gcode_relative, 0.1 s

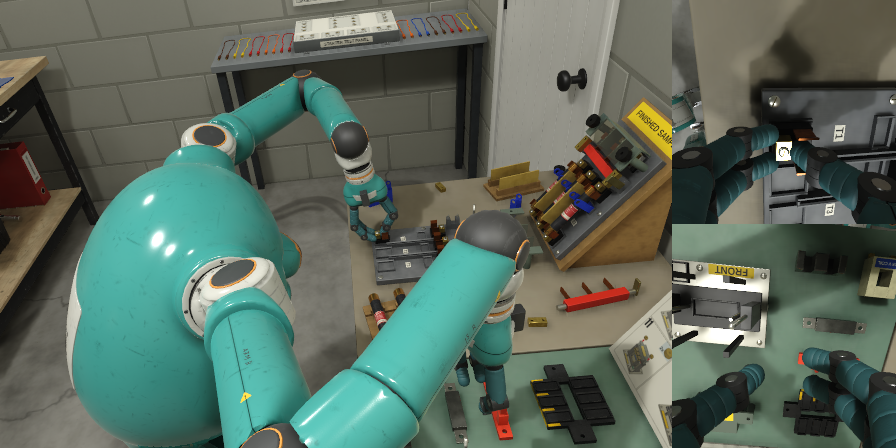R 328 -406 174, -1 0 -100, 13 99 0, 28, tips 0 -23 145, 12 22 147, -12 22 147. L 383 121 41, 16 -5 -99, 94 -31 17, 7, tips 0 13 144, 12 -12 146, -12 -11 146. Base. Camera 82 -790 772, 18 79 -59, 95 -30 -11

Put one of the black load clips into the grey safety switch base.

T2 G91 G1 X0.1 Y-0.1 Z-1.8 A0.0 B0.0 C0.0 S0.0
